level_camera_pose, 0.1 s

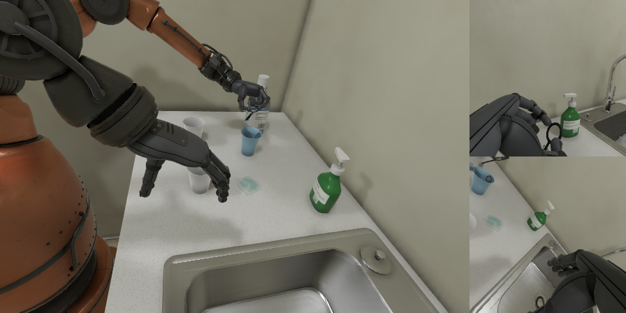R -43 227 212, 0 100 0, 98 0 22, 81, tips 13 -10 103, 18 89 104, 3 90 105, -11 90 102. L 94 265 560, 21 51 -83, -97 24 -9, 13, tips 14 -19 91, 15 -52 93, 6 -38 54, -8 -36 48. Camera 443, 8 61 79, 99 -12 0
R489557303500600500598500522081t500500500i500500500m500500500r500500500 L523566390521551417403524491013t500500500i500500500m500500500r500500500

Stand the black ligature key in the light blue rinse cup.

L527567393522550416404524490000t500498498i501506497
